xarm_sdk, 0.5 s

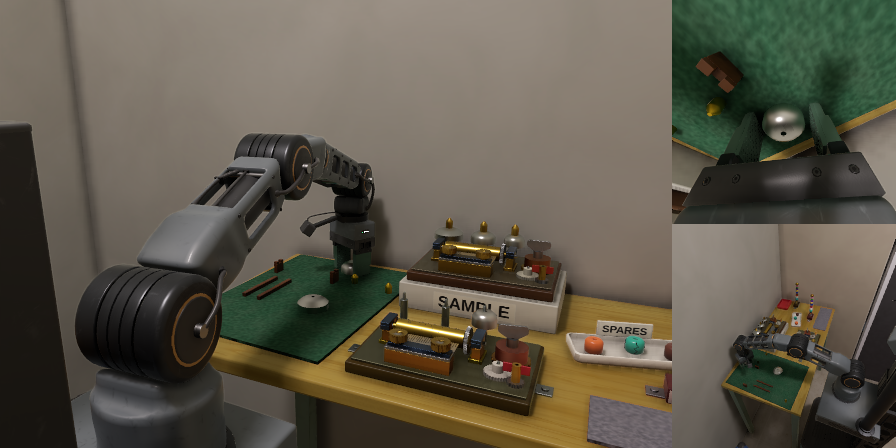R 675 62 880, 0 0 -100, 48 88 0, 59. Base. Camera -324 -426 1261, 86 45 -25, 46 -89 -1
arm.set_servo_cartesian([675.5, 62.4, 879.5, 180.0, 0.1, 151.3])
arm.set_gripper_position(532)
base.move(0.0, 0.0, 0.0)

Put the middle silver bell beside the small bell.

arm.set_servo_cartesian([675.6, 62.5, 883.4, 180.0, 0.1, 151.3])
arm.set_gripper_position(360)
